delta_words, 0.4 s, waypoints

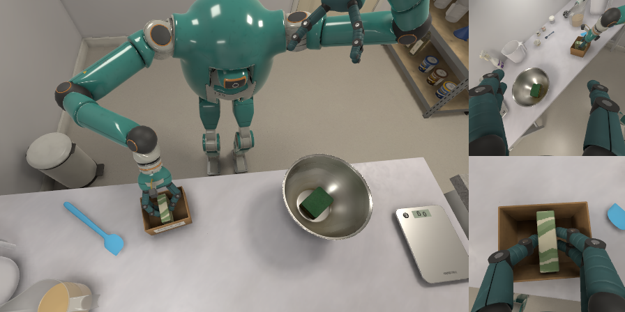R -188 721 198, 11 85 -51, -96 -4 -29, 21, tips 0 -19 145, 12 19 146, -12 19 146. L 205 349 456, -33 60 -73, -73 33 60, 126, tips 0 75 145, 12 -74 147, -12 -74 147. Camera 1638, 3 88 47, 100 -3 0

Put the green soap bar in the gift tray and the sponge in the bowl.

R left 1 down 1 tipaway 0 open 4t500497500i500503500m500503500 L right 0
